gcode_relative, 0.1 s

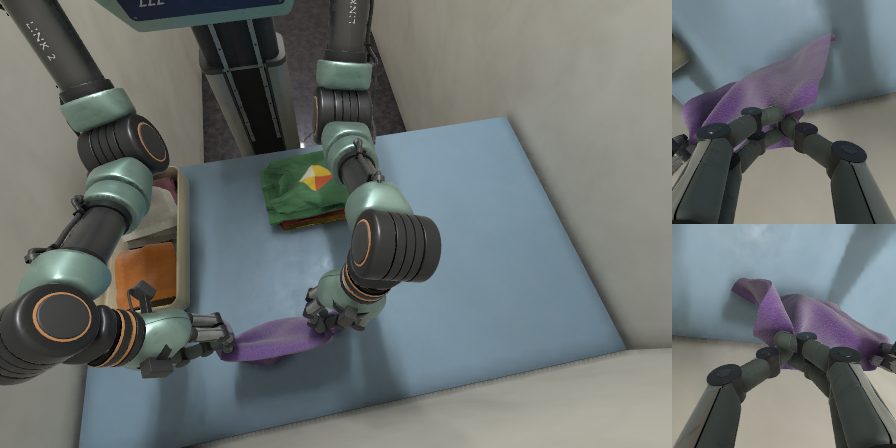R 576 -77 241, 6 38 -92, -38 86 33, 0, tips 0 0 143, 12 0 143, -12 8 147. L 575 95 241, 14 -33 -93, 48 85 -23, 0, tips 0 6 145, 12 -9 146, -12 -7 148. Base. Camera 636 96 760, -39 8 -92, 19 98 0

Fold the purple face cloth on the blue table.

T1 G91 G1 X1.0 Y0.0 Z-0.6 A0.0 B0.0 C0.0 S0.5
T2 G91 G1 X1.0 Y0.0 Z-0.5
M100 (base) -3.1 0.0 0.0
